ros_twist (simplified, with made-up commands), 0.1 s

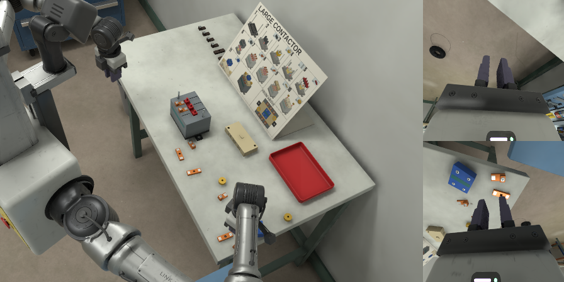R 365 -436 85, 0 0 -100, -99 -11 0, 23. L 430 198 175, 0 0 -100, 2 -100 0, 18. Base. Camera -124 -655 1188, 48 35 -81, 69 -72 9

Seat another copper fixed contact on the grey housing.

right_twist: {linear: {x: -0.051, y: -0.061, z: -0.114}, angular: {x: 0.01, y: 0.00, z: -0.39}}
right_gripper: {position: 0.023}
left_twist: {linear: {x: 0.000, y: 0.000, z: 0.000}, angular: {x: 0.00, y: 0.00, z: 0.00}}
left_gripper: {position: 0.018}
cmd_vel: {linear: {x: 0.000, y: 0.000}, angular: {z: 0.00}}
